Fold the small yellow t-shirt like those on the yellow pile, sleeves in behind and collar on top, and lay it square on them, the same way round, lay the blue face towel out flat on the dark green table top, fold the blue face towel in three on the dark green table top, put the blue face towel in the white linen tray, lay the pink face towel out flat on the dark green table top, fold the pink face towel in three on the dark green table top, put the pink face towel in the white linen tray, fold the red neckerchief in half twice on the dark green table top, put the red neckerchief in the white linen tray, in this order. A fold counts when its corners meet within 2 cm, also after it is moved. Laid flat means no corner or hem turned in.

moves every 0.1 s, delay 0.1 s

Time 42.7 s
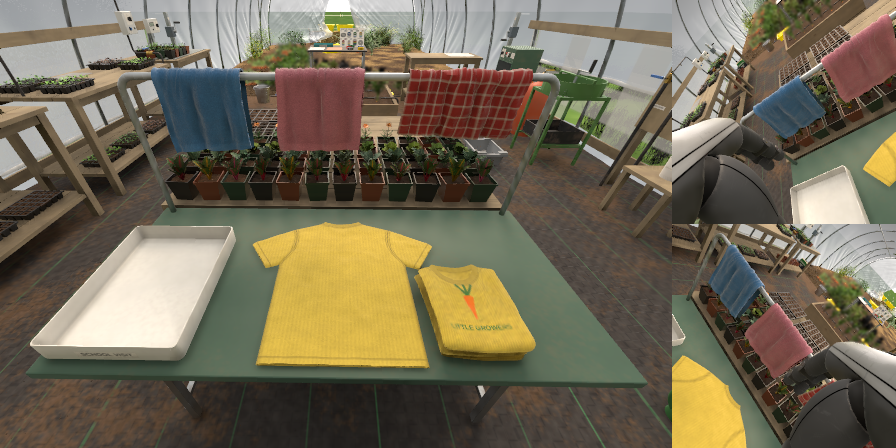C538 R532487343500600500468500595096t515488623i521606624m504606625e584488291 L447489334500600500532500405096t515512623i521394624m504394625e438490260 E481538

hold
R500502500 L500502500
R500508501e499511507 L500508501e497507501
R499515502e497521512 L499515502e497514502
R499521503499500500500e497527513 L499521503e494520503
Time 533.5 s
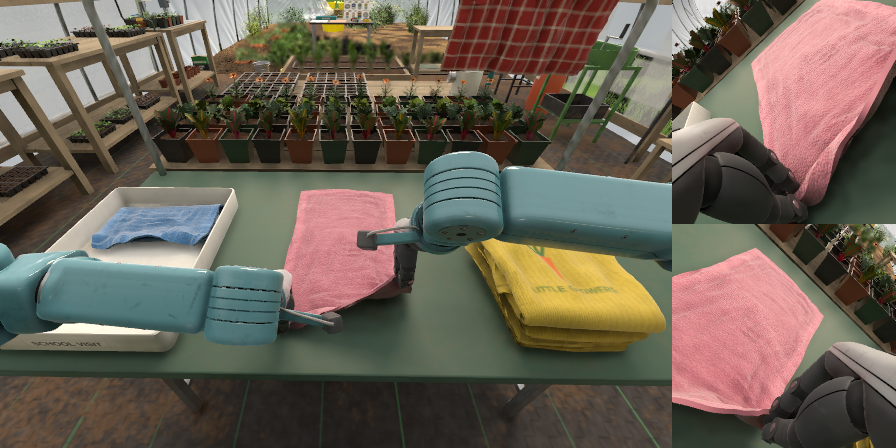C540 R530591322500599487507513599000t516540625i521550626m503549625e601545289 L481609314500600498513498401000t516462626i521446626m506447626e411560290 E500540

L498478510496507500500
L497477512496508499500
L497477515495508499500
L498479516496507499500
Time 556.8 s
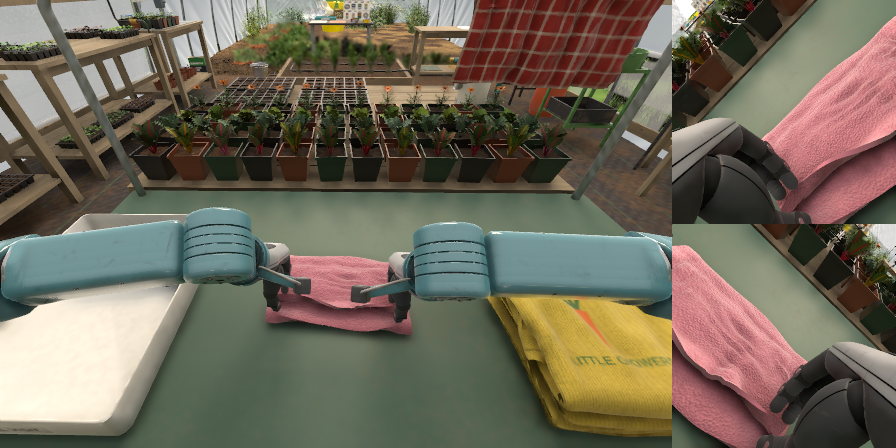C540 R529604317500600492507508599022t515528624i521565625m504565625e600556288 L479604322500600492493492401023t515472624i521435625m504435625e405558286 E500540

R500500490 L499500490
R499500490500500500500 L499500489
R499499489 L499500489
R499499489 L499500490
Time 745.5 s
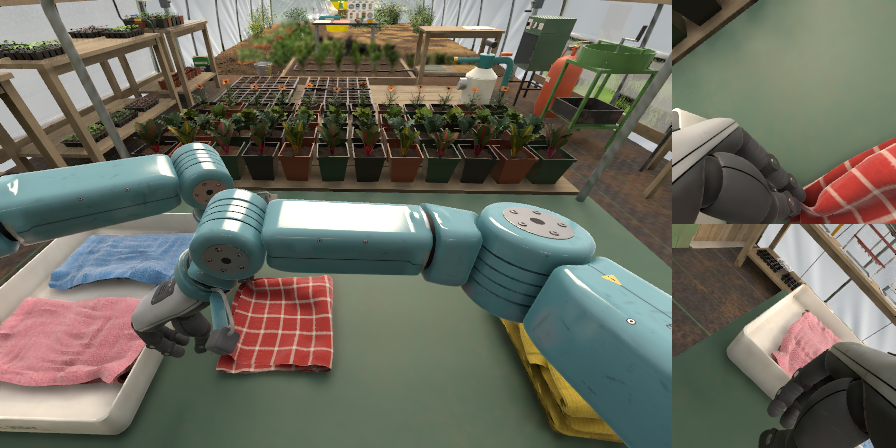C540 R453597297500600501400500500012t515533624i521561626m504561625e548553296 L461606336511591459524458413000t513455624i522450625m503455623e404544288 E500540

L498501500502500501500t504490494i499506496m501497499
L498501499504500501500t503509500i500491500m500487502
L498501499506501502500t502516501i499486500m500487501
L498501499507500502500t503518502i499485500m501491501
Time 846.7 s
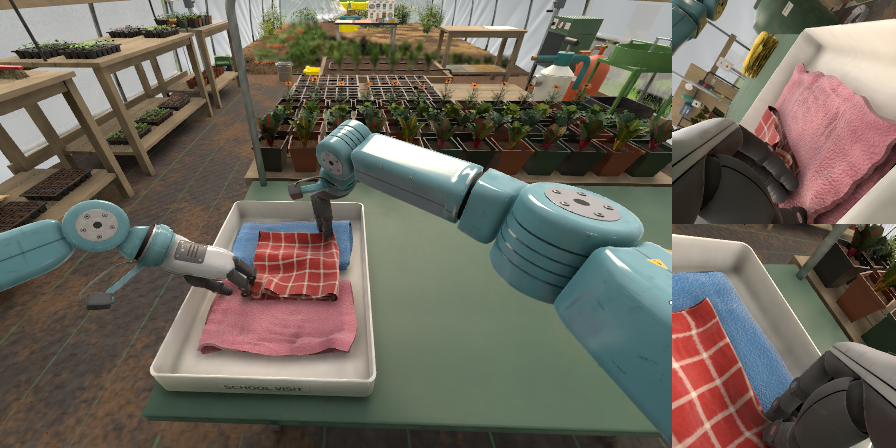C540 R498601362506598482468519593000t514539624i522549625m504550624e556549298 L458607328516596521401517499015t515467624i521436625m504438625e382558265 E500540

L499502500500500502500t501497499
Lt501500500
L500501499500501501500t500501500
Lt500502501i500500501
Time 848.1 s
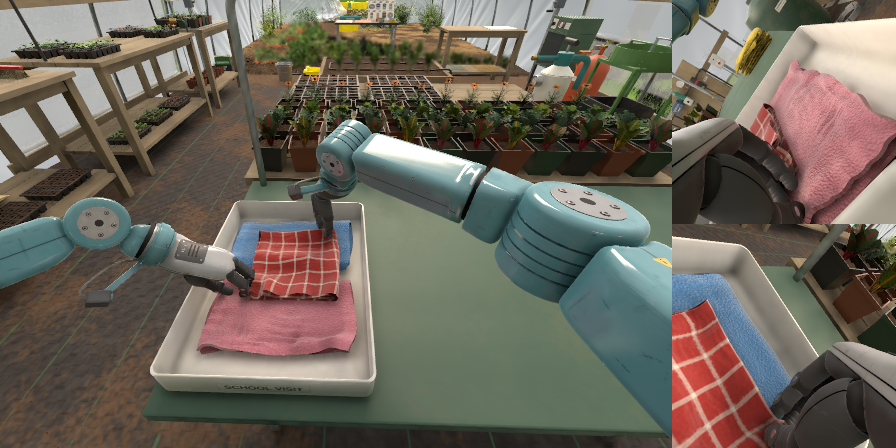C540 R498601362505599485468516593008t514536623i521557625m504561625e558549298 L457607328514597521401514500009t515462624i521436625m504440625e382557266 E500540

R498500502504500502500t500495500i500506499m500504500
R499500503505500502500
R500500503505500501500m500499500 Lt500503501
R499500503503500501500
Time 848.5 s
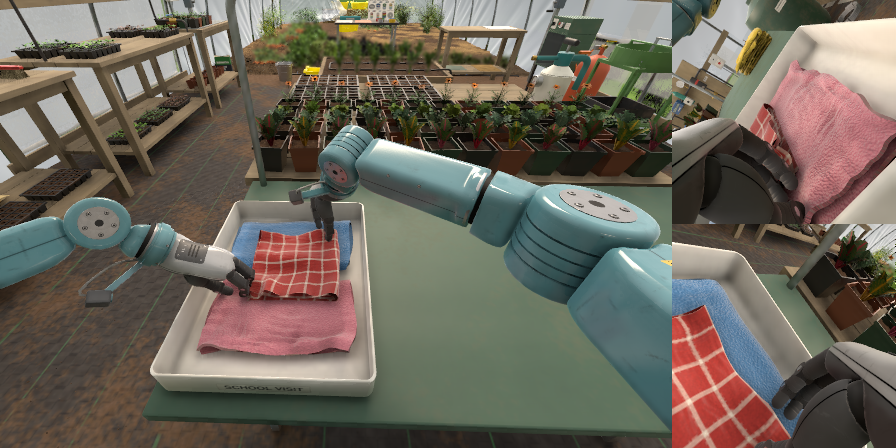C540 R497601363503600491468509594033t515523624i521571625m504571625e561550298 L457607328514597521401514500010t515462624i521436625m504440625e382557266 E500540

R499500503502500501500
R499500503502500501500
R499500502502500501500
R499499502
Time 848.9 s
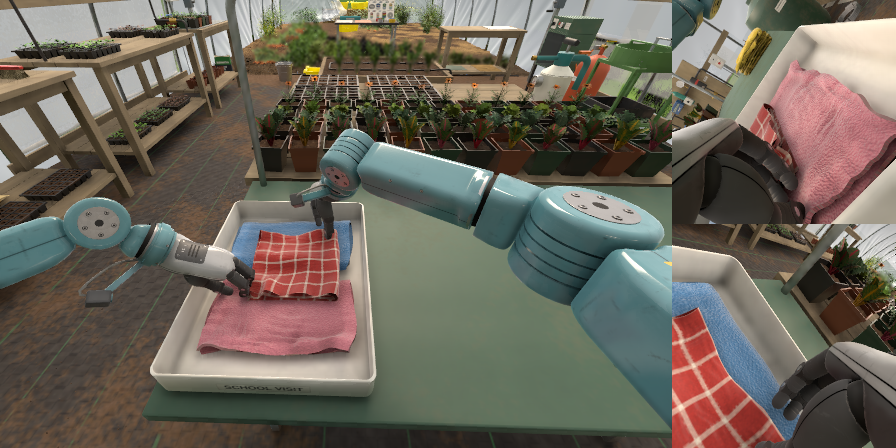C540 R497601365502600495468505595032t515523624i521571625m504570625e562550298 L457607328514597521401514500010t515463624i521436625m504441625e382557266 E500540

R500497502
R500493501
R500489500
R500485500501500500500
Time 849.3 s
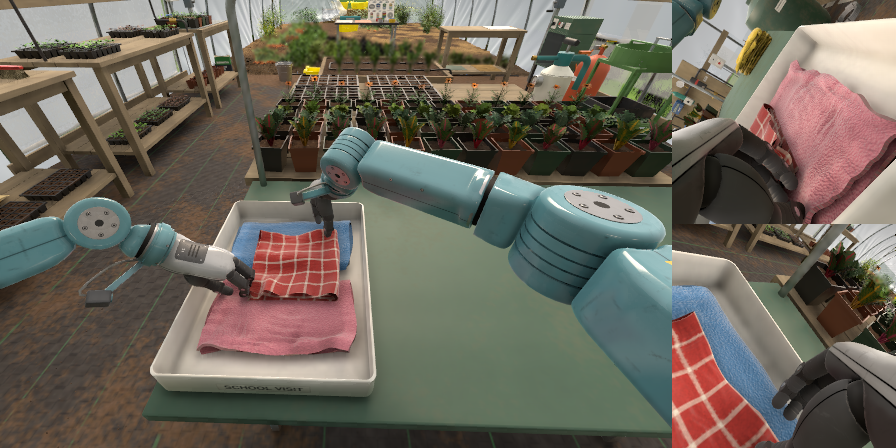C540 R497599365501600496468504595032t515523624i521571625m504570625e562549299 L457607328514597521401514500010t515463624i521436625m504441625e382557266 E500540

R500486500502500500500
R500492500
hold
hold
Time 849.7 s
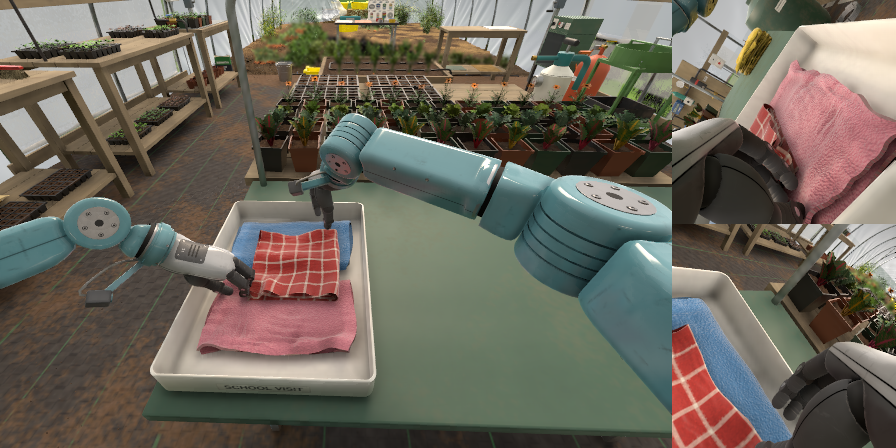C540 R497594365501600498468502595032t515523624i521571625m504570625e563547299 L457607328514597521401514500010t515463624i521436625m504441625e382557266 E500540

R498497497500500503500t500501500m500499500
R497493493501501505500t500507500i500495500m500495500
R494491487501502506500t500507500i500490500m500495500
R491492482501502507500t500505500m500495500e515498499
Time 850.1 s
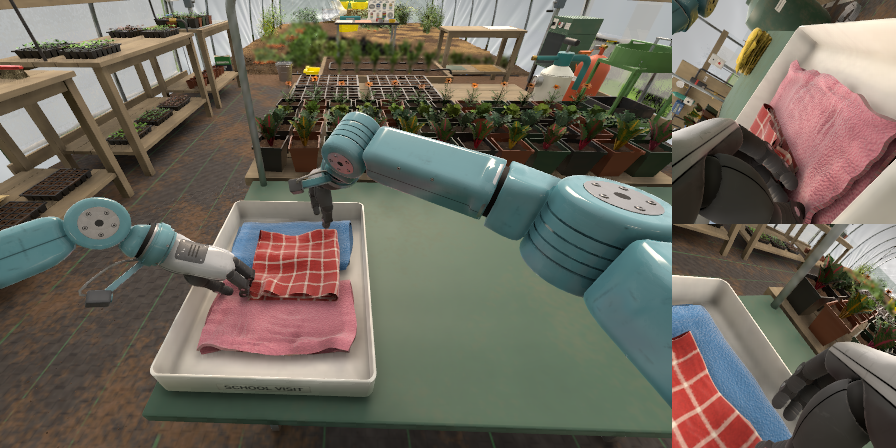C540 R496593364497600499468500595030t515524624i521570625m504569625e565547299 L457607328514597521401514500010t515463624i521436625m504441625e382557266 E500540

R489496479501502508500t500504500i500496500m500495500
R489499479501502509500t500504500i500498500m500496500
R488501480500502508500t500505499i500497499m500498499
R487501480500502507500t500501500i500499500m500499500
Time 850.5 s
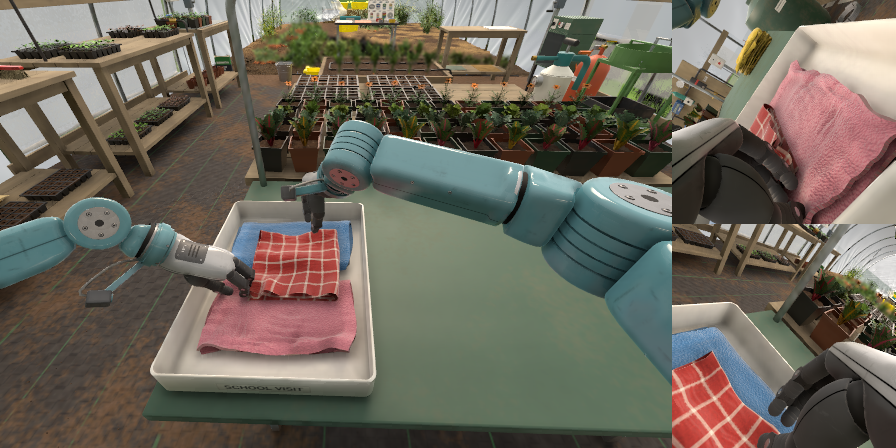C540 R491590356486599501472495596016t515531624i521562625m504562626e571548298 L457607328514597521401514500010t515463624i521436625m504441625e382557266 E500540

R486500480501502507500t500503499i500498500m500498500
R486501480501501507500t501508498i500496499m500496499
R487501480500501506500t500501500i499500500m500499500
R487501480500502506500t500497501i500502501m500501500e501505499
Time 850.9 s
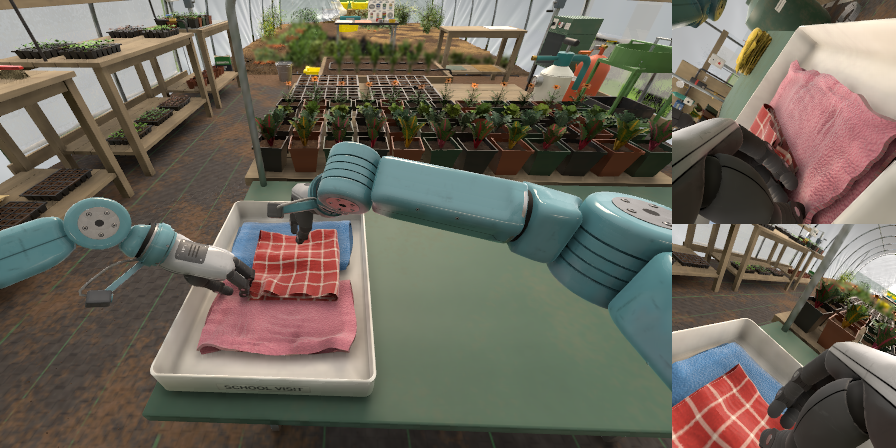C540 R485591347475597503475491596009t515535623i521559625m504560625e573552298 L457607328514597521401514500010t515463624i521436625m504441625e382557266 E500540

R486502480500502507500e501506499
R486502480500502508500
R486504481500502507500
R486506482500501506500
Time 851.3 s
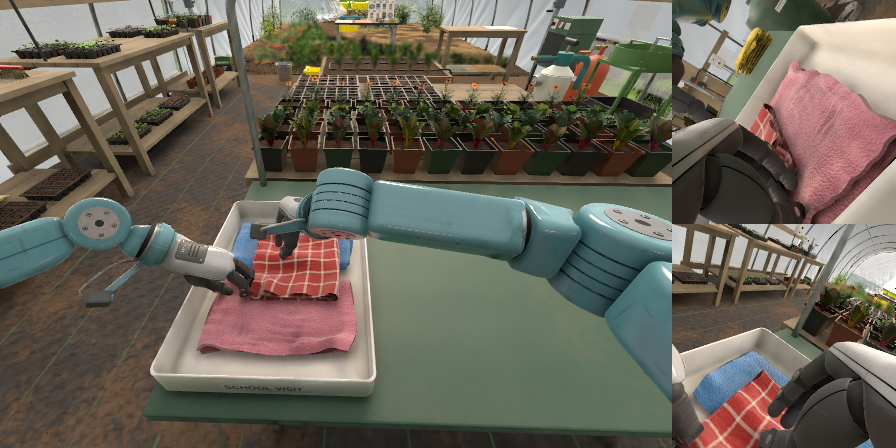C540 R479591338465594504479488597012t515533624i521561626m504561625e573555297 L457607328514597521401514500010t515463624i521436625m504441625e382557266 E500540

R487508483500501505500
R489510486500501504500
R492510490500501503500
R495509494500501503500
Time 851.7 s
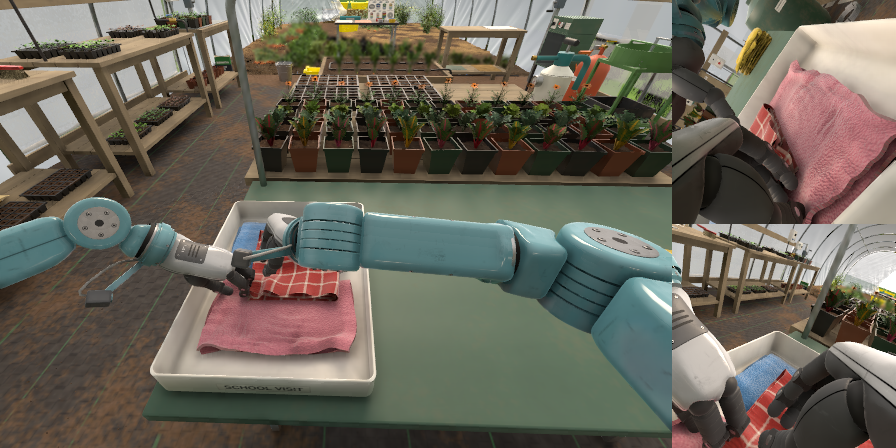C540 R473594331458591505482487597013t515533624i521561626m504561625e571560296 L457607328514597521401514500010t515463624i521436625m504441625e382557266 E500540

hold
hold
hold
hold
R499502500502501500500
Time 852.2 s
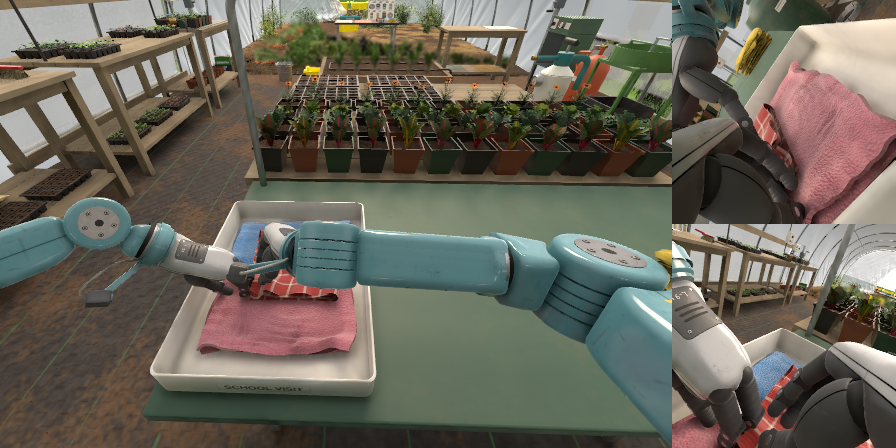C540 R472596329456590505483486598013t515533624i521561626m504561625e571563296 L457607328514597521401514500010t515463624i521436625m504441625e382557266 E500540

R498503500503503500500
R498504500505504500500
R498504500506505501500
R498505499507506501500e493506499
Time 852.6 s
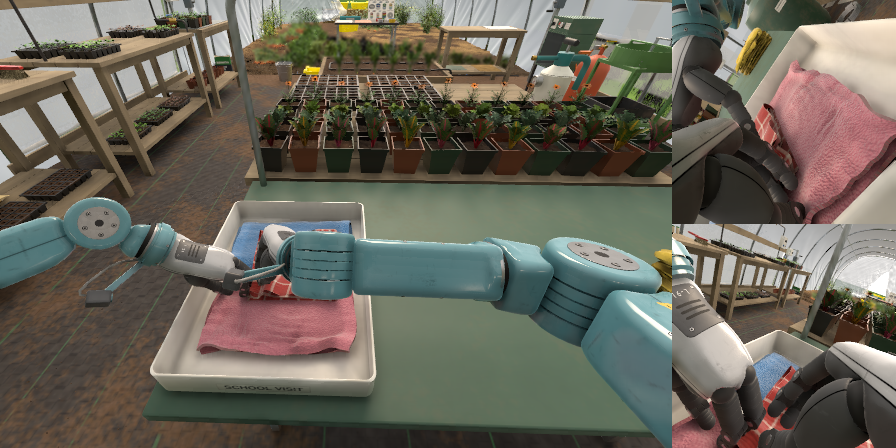C540 R471597330456589511486482597013t515533624i521561626m504561625e569564295 L457607328514597521401514500010t515463624i521436625m504441625e382557266 E500540

R498505499507506500500
R498506499506505500500
R498506499505505500500
R499507499504504500500
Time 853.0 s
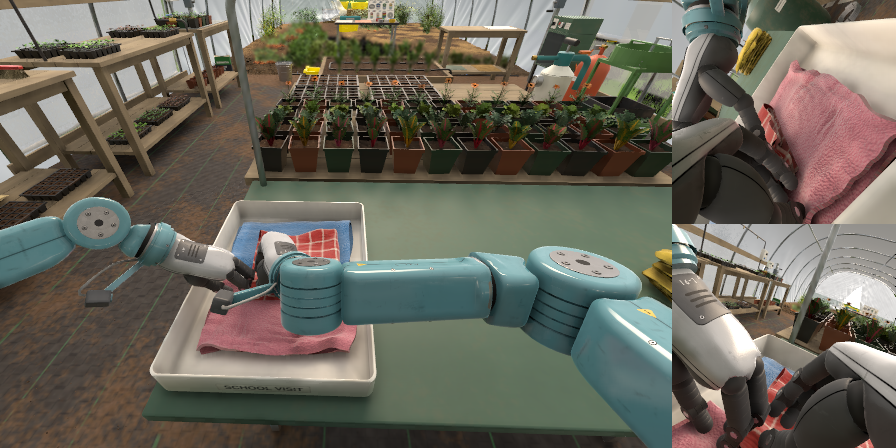C540 R471599330457587523494472596013t515533624i521561626m504561625e566567295 L457607327514597521401514500010t515463624i521436625m504441625e382557266 E500540

R499507499503504500500
R502507500
R503506500501501500500
R505504501
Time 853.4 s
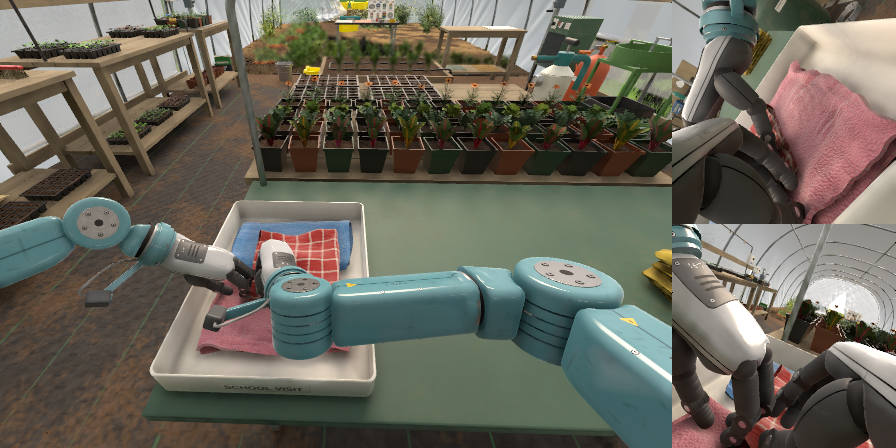C540 R470601329458586529500468595013t515533624i521561626m504561625e564570294 L457607328514597521401514500010t515463624i521436625m504441625e382557266 E500540

R506502500
R507501500
R507501500
R507501501
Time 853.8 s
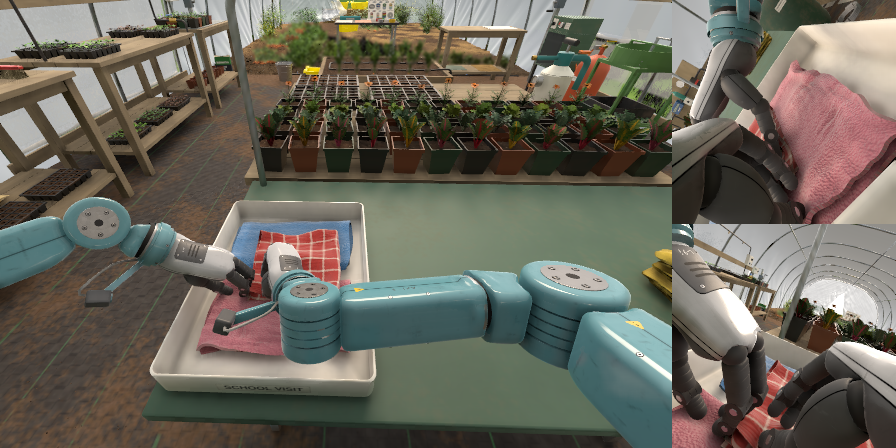C540 R473603329458586530500467594013t515533624i521561626m504561625e567571293 L457607328514597521401514500010t515463624i521436625m504441625e382557266 E500540

R507500501
R506500500e507496501
R507500500
R507500500
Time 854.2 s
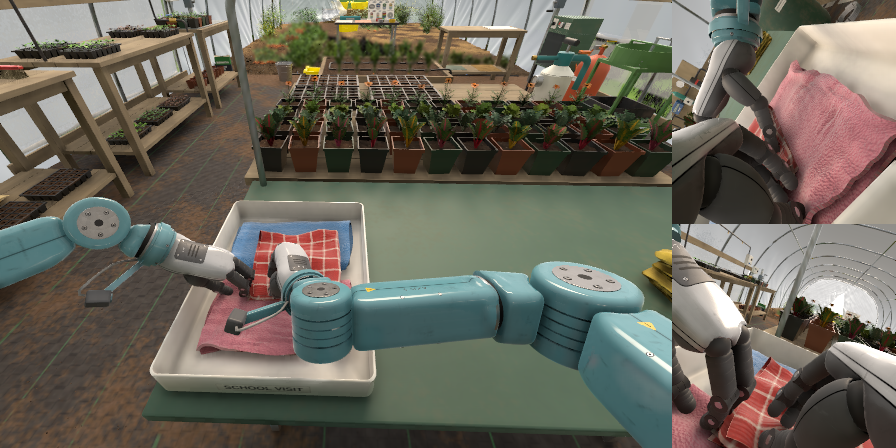C540 R476603330458586530500467594013t515533624i521561626m504561625e570571293 L457607328514597521401514500010t515463624i521436625m504441625e382557266 E500540

R507500500
R506501500
R506501500
R507500500
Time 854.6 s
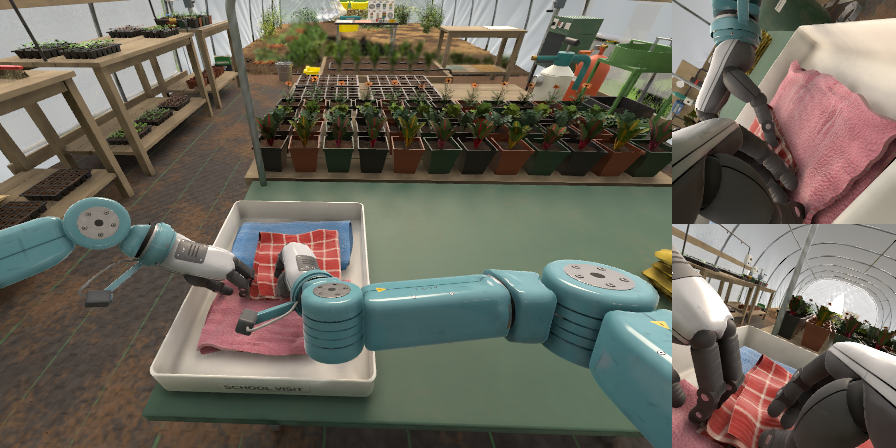C540 R479603330458586530500467594013t515533624i521561626m504561625e573570293 L457607328514597521401514500010t515463624i521436625m504441625e382557266 E500540

R507500500
R507500500
R506500500
R506500500
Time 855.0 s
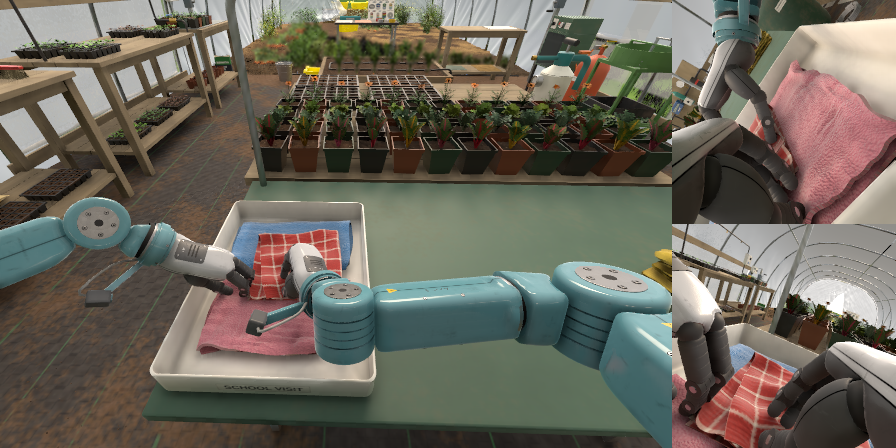C540 R482603329458586530500467594013t515533624i521561626m504561625e576570292 L457607328514597521401514500010t515463624i521436625m504441625e382557266 E500540

R506500500
R505500501
R503500501
hold
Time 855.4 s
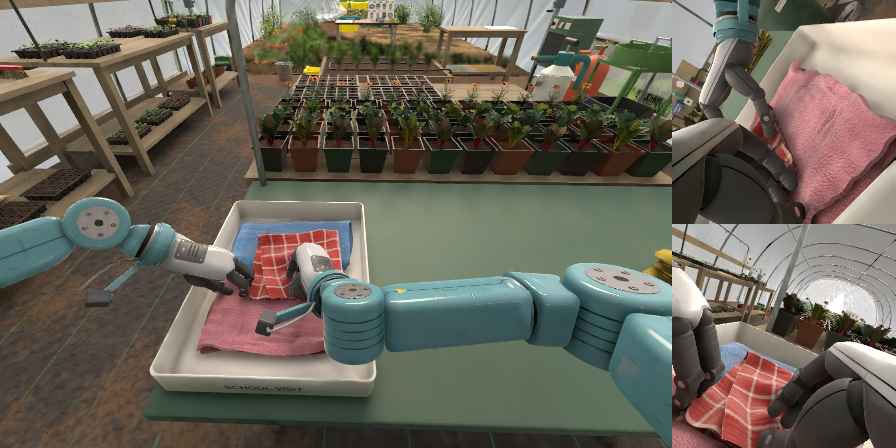C540 R484603329458586530500467594013t515533624i521561626m504561625e578570292 L457607328514597521401514500010t515463624i521436625m504441625e382557266 E500540

hold
R500501500
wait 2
R500500500
hold
R498500500
R497500500
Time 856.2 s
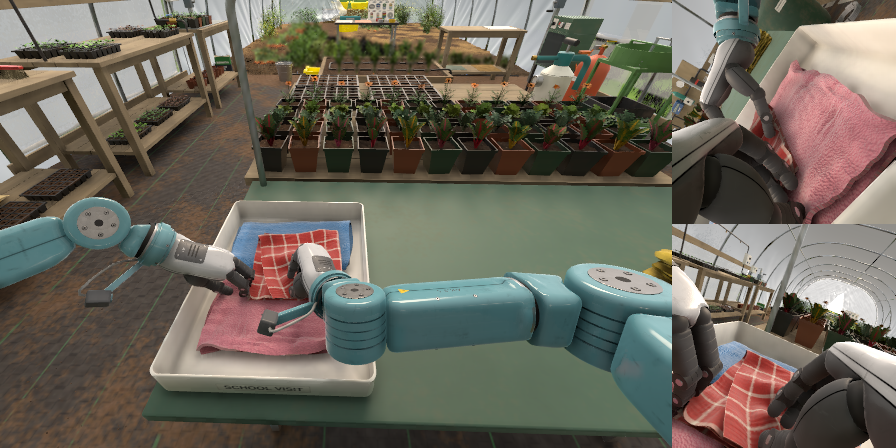C540 R485603329458586530500467594013t515533624i521561626m504561625e578570292 L457607328514597521401514500010t515463624i521436625m504441625e382557266 E500540

R496500501
R495500501
R494500500
R495500500e496497502
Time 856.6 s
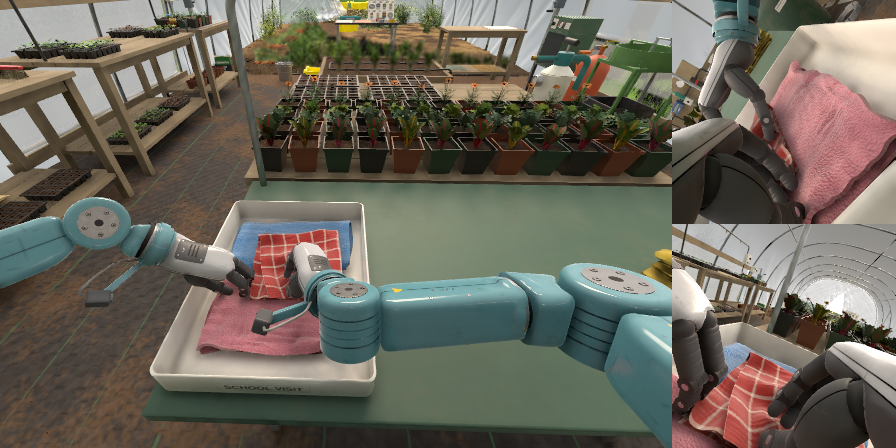C540 R483603330458586530500467595013t515533624i521561626m504561625e577571292 L457607328514597521401514500010t515463624i521436625m504441625e382557266 E500540

R495500500
R495500501
R496500501
R497500500
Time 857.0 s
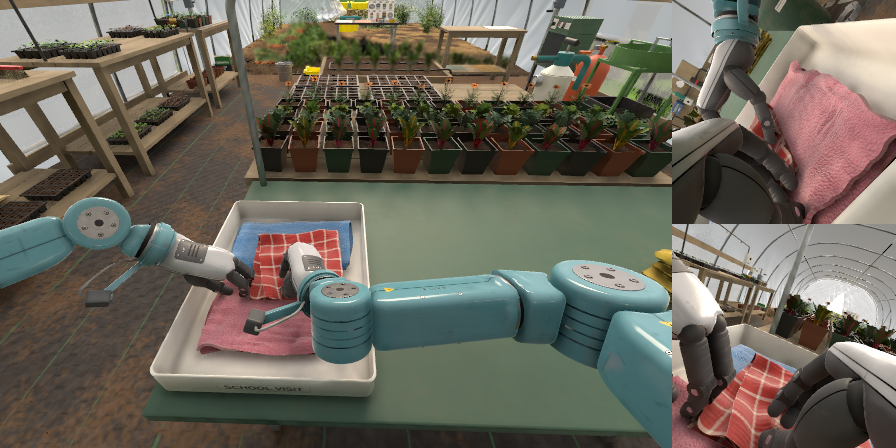C540 R481603330458586530500467594013t515533624i521561626m504561625e575570293 L457607328514597521401514500010t515463624i521436625m504441625e382557266 E500540

R497500500
hold
hold
hold
L500499500
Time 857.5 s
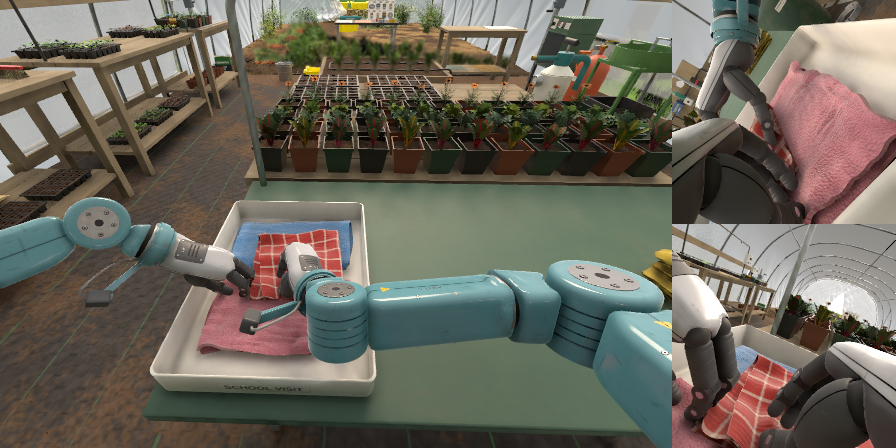C540 R480603330458586530500467594013t515533624i521561626m504561625e574570293 L457607328514597521401514500010t515463624i521436625m504441625e382557266 E500540

hold
L499497500
L498496500
L497496500
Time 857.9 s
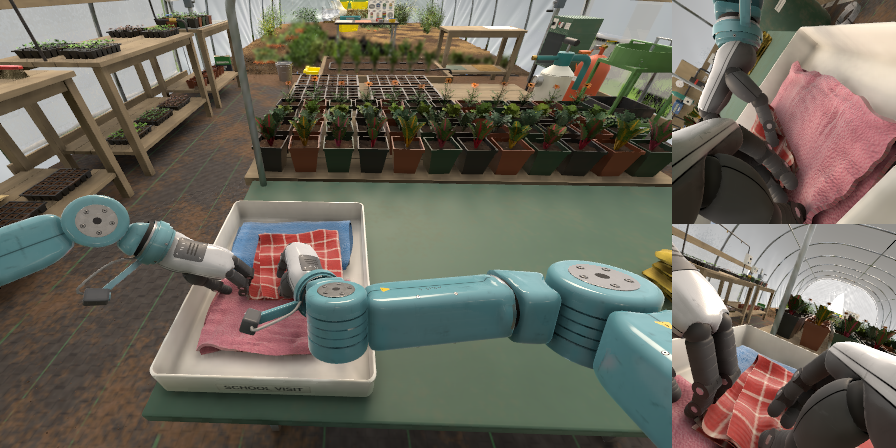C540 R480603330458586530500467595013t515533624i521561626m504561625e574570293 L457605327513597521401514500011t515464624i521435625m504441625e382557265 E500540

L496496500
L495496500499500501500t500505500i500503501m500497500
L496496500497500501500
L497496501496500501500t500503500
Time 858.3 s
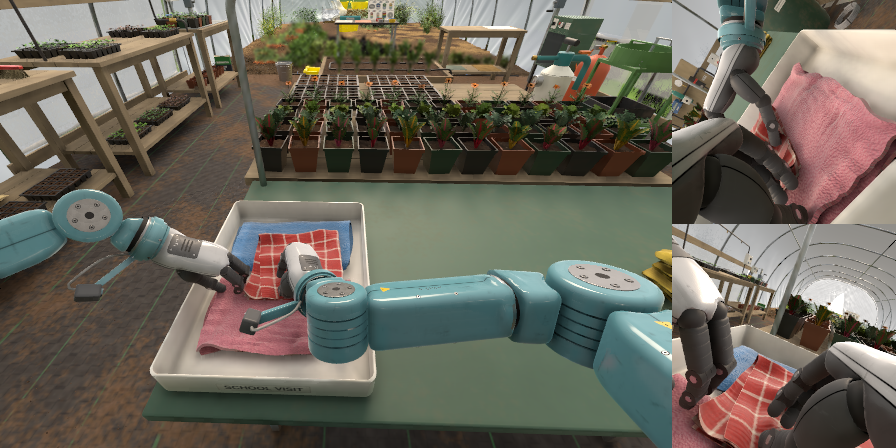C540 R480603330458586530500467594013t515533624i521561626m504561625e574570293 L455604327513597520401513500014t515467624i521436625m504439625e381556265 E500540

L498496502495500501500
L498495502494501501500
L498495501493501502500
L498494501493501502500
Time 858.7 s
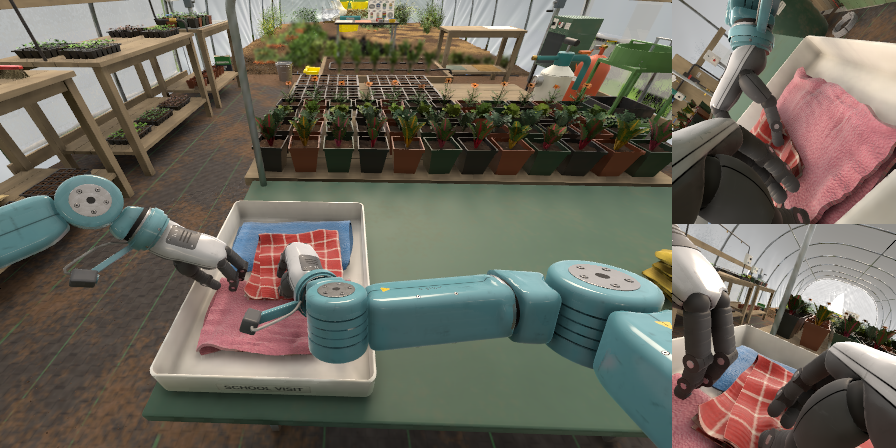C540 R480603330458586530500467594013t515533624i521561626m504561625e574570293 L454602328511599512401511500016t515469624i521438626m504438625e383555267 E500540

L498494501494500502500
L498494501495500501500
L499495500495501501500
L499496500496501501500
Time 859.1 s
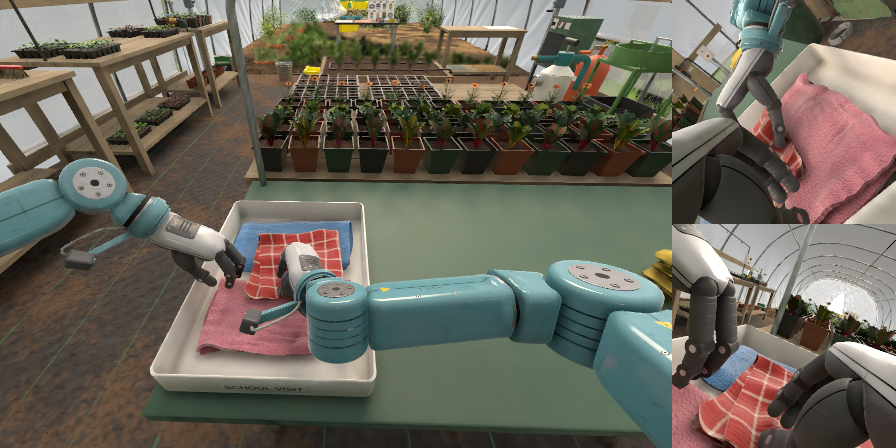C540 R480603330458586530500467594013t515533624i521561626m504561625e574570293 L453599328509600503400509500016t515469624i521438626m504438625e385554270 E500540

L499498500
L499499501499500500500
hold
hold
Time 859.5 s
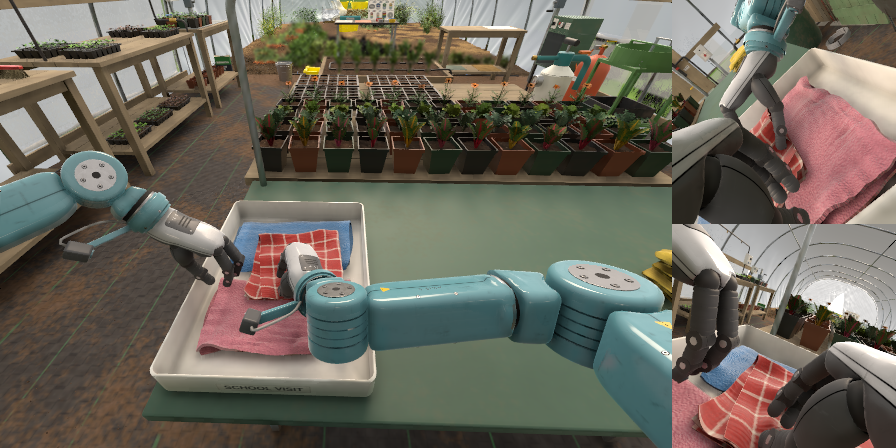C540 R480603330458586530500467594013t515533624i521561626m504561625e574570293 L452598328509600500400509500016t515469624i521438626m504438625e386554272 E500540

hold
L502500499501500501500
L504500500502500502500
L506500500503500502500
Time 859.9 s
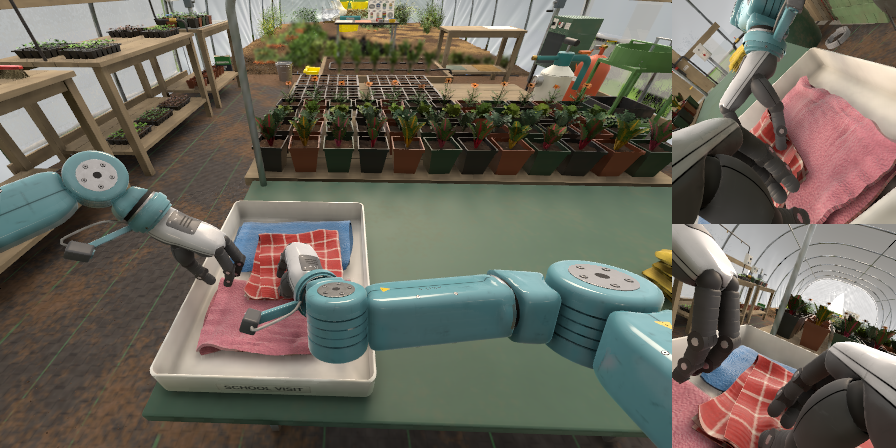C540 R480603330458586530500467595013t515533624i521561626m504561625e574570293 L453598328508600501400508500016t515469624i521438626m504438625e386554272 E500540

L508499500504500502500
L509499500505499503500
L509499500505499503500
L508500500505500503500
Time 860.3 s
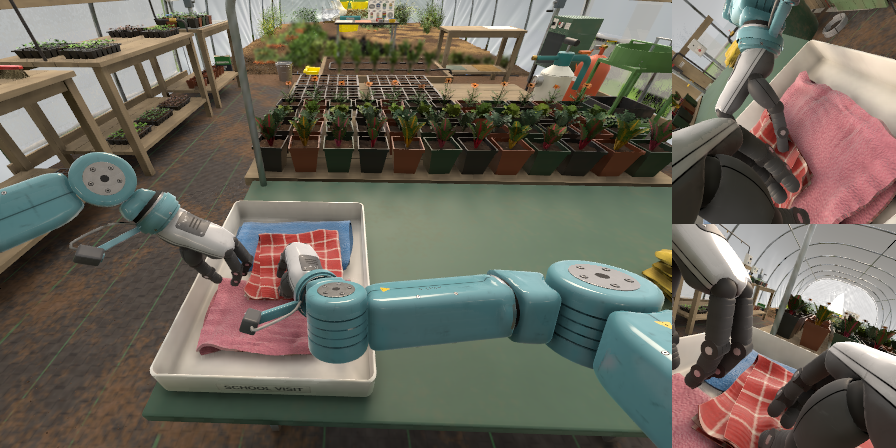C540 R480603330458586530500467595013t515533624i521561626m504561625e574570293 L456598328504600507400504500016t515469624i521438626m504438625e386553272 E500540

L508501499505500503500
L508501499505500503500
L508501499505500503500
L508502499505500503500
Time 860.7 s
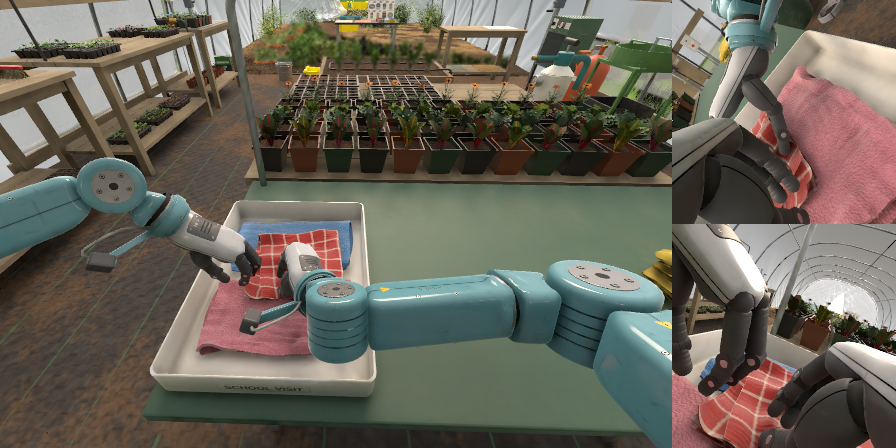C540 R480603330458586530500467595013t515533624i521561626m504561625e574570293 L460598328499599514400499500016t515469624i521438626m504438625e387552273 E500540

L507504499504500503500e501496502
L504506499503500503500
L502507499502500502500
L499506499
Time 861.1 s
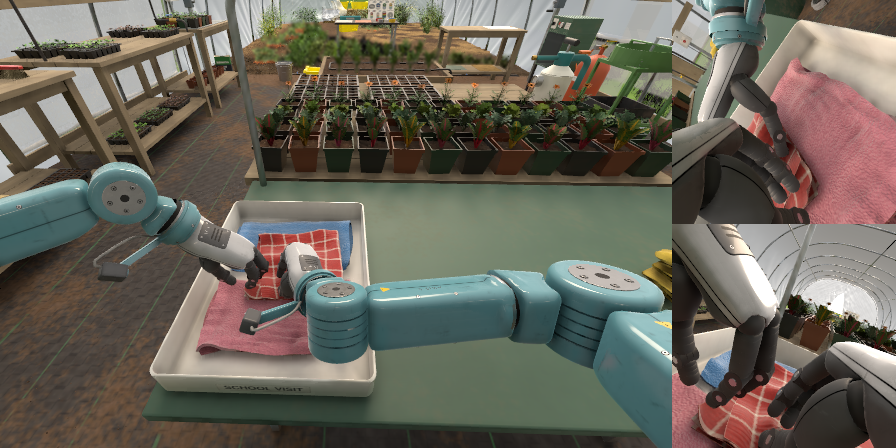C540 R480603330458586530500467595013t515533624i521561626m504561625e574570293 L462600328495598520400495500016t515469624i521438626m504438625e387551274 E500540

L496506499
L494505499
L494504499
L496503499501500500500
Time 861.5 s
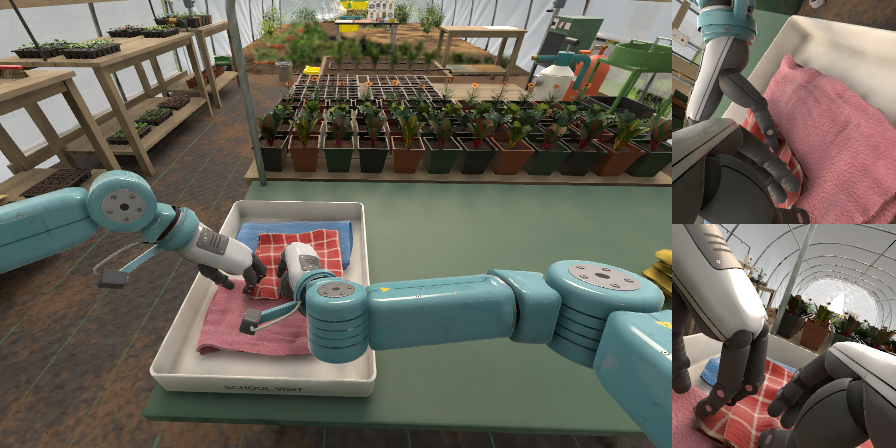C540 R480603330458586530500467595013t515533624i521561626m504561625e574570293 L460603327494598520400494499016t515469624i521438626m504438625e387552273 E500540

L498502499
hold
L499500500
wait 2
R498500500
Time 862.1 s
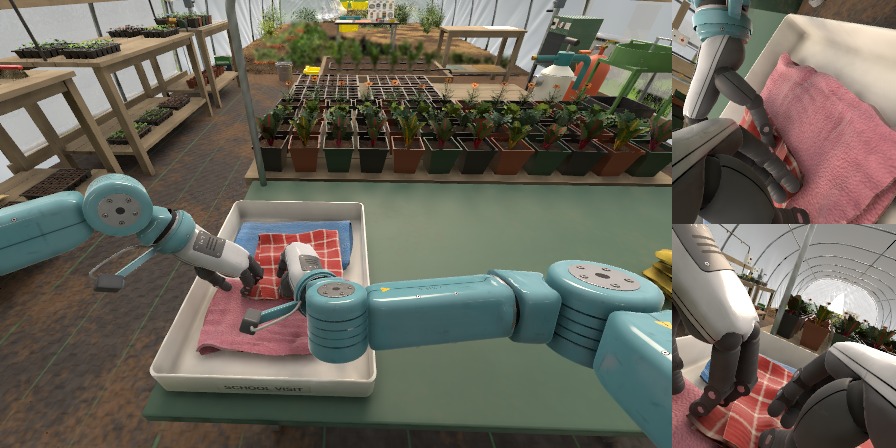C540 R480603330458586530500467595013t515533624i521561626m504561625e574570293 L459603327494598521400494499016t515469624i521438626m504438625e386552271 E500540

R497500500 L500501500
R496500500
R495500501
R495500501
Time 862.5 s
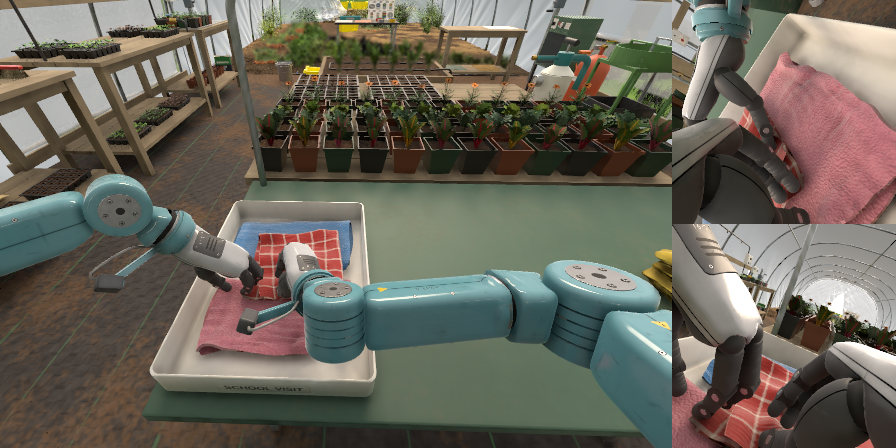C540 R479603330458586530500467595013t515533624i521561626m504561625e573570293 L459604327494598521400494499016t515469624i521438626m504438625e386553271 E500540

R495501501 L500501500
R495501501
R495500501 L500501500
hold
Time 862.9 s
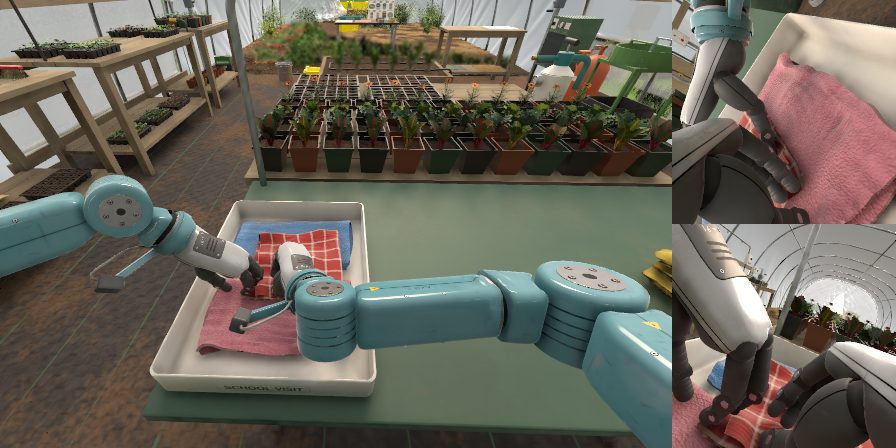C540 R477603330458586530500467595013t515533624i521561626m504561625e570571293 L459604327494598521400494499016t515469624i521438626m504438625e386553271 E500540

R498500500
hold
hold
hold
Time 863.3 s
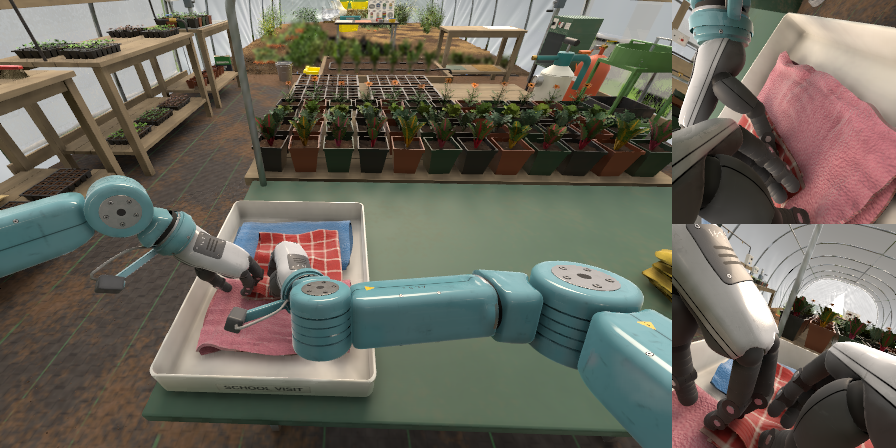C540 R475603330458586530500467595013t515533624i521561626m504561625e569571293 L459604327494598521400494499016t515469624i521438626m504438625e386553271 E500540

L500499500
L499497500
L497495500
L496494500
L495494500
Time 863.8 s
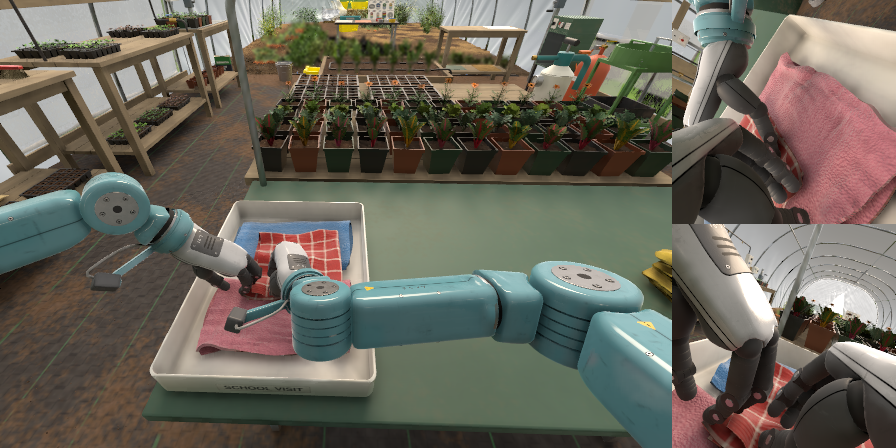C540 R475603330458586530500467595013t515533624i521561626m504561625e569571293 L458603327494598521400494499016t515469624i521438626m504438625e385552271 E500540

L495495500
L495496501498501499500
L495497501495501497500
L496497501494500496500
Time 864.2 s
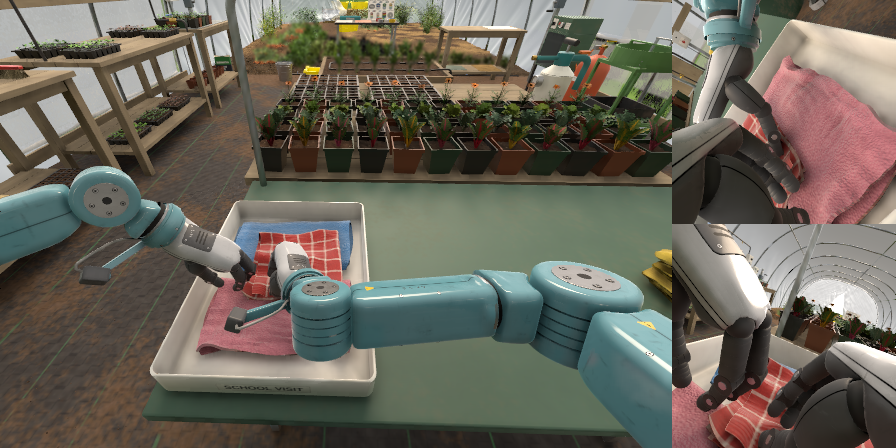C540 R475603330458586530500467594013t515533624i521561626m504561625e569571293 L456600327496598519400495500016t515469624i521438626m504438625e385552270 E500540

L496497502495500496500
L495497502495500497500
L495497502494500497500
L494497502494500496500
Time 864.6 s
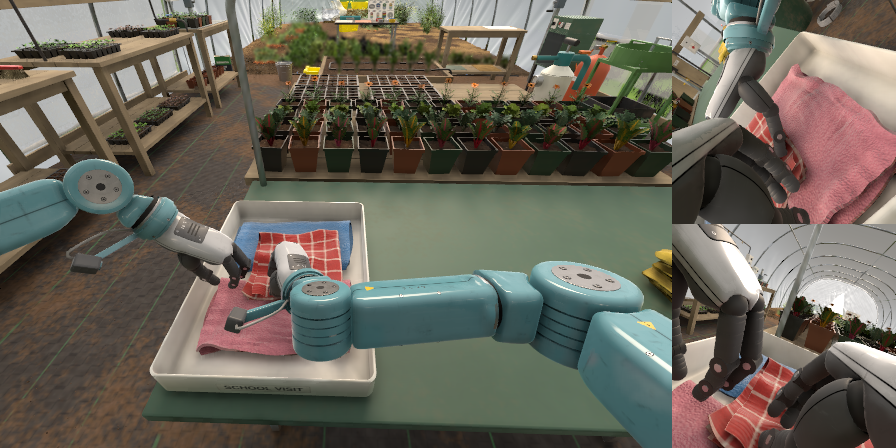C540 R475603330458586530500467594013t515533624i521561626m504561625e569571293 L454599327501599511400501500016t515469624i521438626m504438625e385552271 E500540

L494497502495500496500
L494497502495500497500
L495497502496501497500
L496497502497500497500
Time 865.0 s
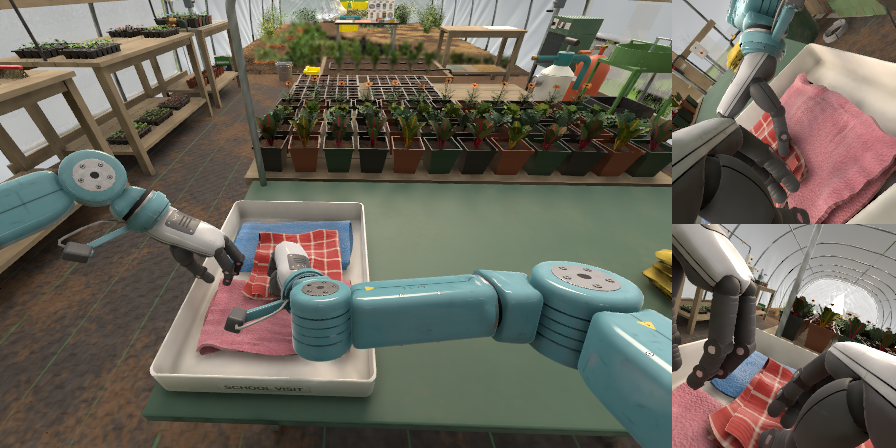C540 R475603330458586530500467594013t515533624i521561626m504561625e569571293 L452598328507600503400507500016t515469624i521438626m504438625e386553271 E500540

L497498501497500498500
L498499501
hold
hold
